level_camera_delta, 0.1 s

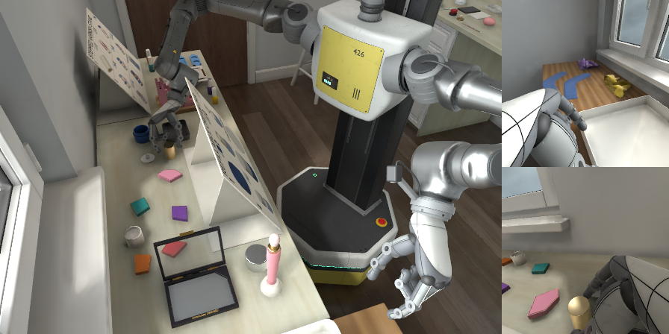R -267 768 902, 24 74 -62, -93 0 -36, 31, tips 13 18 134, 17 84 136, 6 46 80, -11 43 71. L 218 578 301, -53 83 -15, -27 0 96, 35, tips 13 -15 134, 16 -86 136, 7 -47 80, -11 -44 71. Base. Camera 1558, 0 69 72, 100 0 0

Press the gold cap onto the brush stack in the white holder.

R501503498500500500499t500500500i500500500m500500500r500500500 L500500500500500500501t500500500i500499500m500500500r500500499 B500500500
